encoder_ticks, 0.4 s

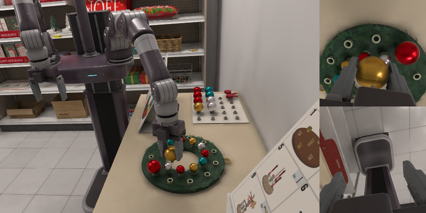R joints -29 7 29 108 0 36 29, 350 -28 261, 0 0 -100, 0 -100 0, 94. L joints 28 60 14 59 -1 43 -53, 531 446 121, 5 3 -100, -43 -90 -5, 48. Torso joints 815. Base. Camera 1136 501 616, -88 -12 -46, -9 99 -8
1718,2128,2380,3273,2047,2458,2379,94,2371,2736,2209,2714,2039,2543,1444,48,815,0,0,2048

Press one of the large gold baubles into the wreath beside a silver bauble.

1717,2127,2381,3274,2047,2459,2379,94,2348,2811,2175,2635,2045,2576,1428,38,816,0,0,2048
